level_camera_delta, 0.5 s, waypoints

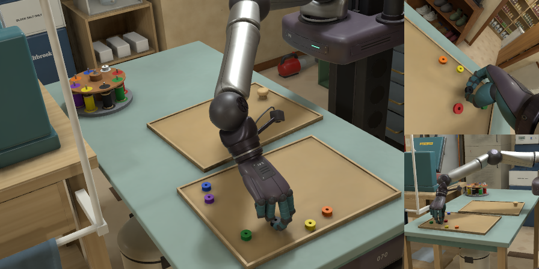R 81 692 819, 0 100 0, 56 0 -83, 14, tips 15 32 124, 24 61 125, 6 62 125, -10 41 60, -21 40 54. Base. Camera 1501, -5 51 86, 100 10 0

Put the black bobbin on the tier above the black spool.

R468401544500519500486t500511497i499494498m500495498r500501497l499501497 B500500500
